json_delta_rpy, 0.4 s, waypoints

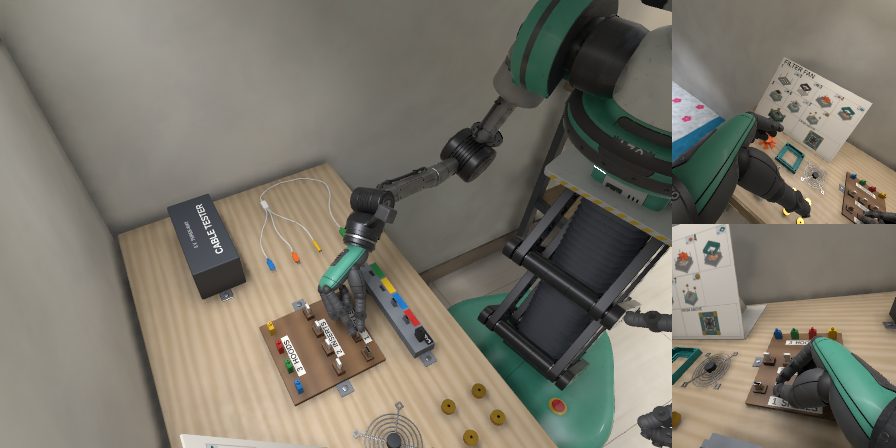R 572 -146 38, 20 72 -67, 96 -28 -1, 0, tips 15 39 125, 16 54 126, 6 43 68, -10 41 61, -21 40 55. L 471 193 283, 45 -66 -60, -81 -59 4, 96, tips 15 12 123, 21 -106 124, 4 -106 125, -13 -107 122, -28 -104 102. Base. Camera 847 171 737, -42 -55 -73, -78 63 -2

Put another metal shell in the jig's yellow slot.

{"right": {"position": {"x": -41.7, "y": -17.4, "z": 22.8}, "rotation": {"roll": -0.5, "pitch": -0.3, "yaw": -0.5}, "thumb": {"thumb_x": 0.7, "thumb_y": 9.2, "thumb_z": -2.7}, "index": {"index_x": 1.4, "index_y": -8.9, "index_z": -2.4}, "middle": {"middle_x": -0.1, "middle_y": 1.0, "middle_z": -1.4}, "ring": {"ring_x": 0.0, "ring_y": 0.9, "ring_z": -1.7}, "little": {"little_x": -0.3, "little_y": 0.5, "little_z": -1.6}}, "left": {"position": {"x": -0.2, "y": 0.0, "z": 0.4}}, "base": {"forward": 0.2, "left": 0.4, "turn_left": 0.0}}
